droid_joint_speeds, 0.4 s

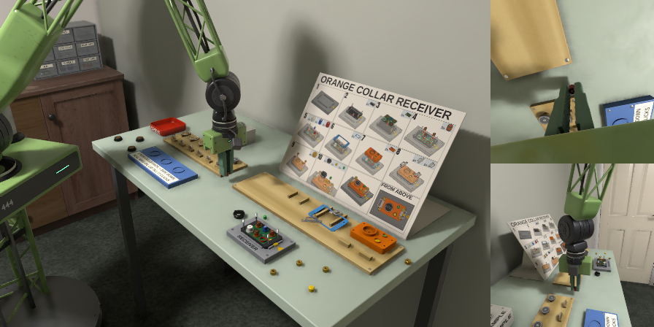R joints -20 36 123 0 20 -127, 671 227 841, 0 0 -100, -53 -85 0, 10. Torso joints 589. Camera 1069 -729 1410, -30 84 -46, 94 33 -1

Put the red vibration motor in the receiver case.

[0.23, -0.08, -0.16, 0.00, 0.25, -0.23, 1.00, -0.001]
